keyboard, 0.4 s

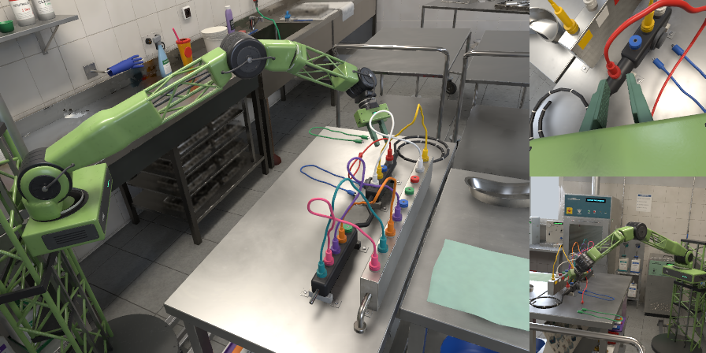R 326 716 1266, 19 70 -69, -96 0 -27, 28. Base. Camera 829, -6 53 85, 99 12 0

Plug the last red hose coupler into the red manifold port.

> a69 r12 w57 i25 q3 j4
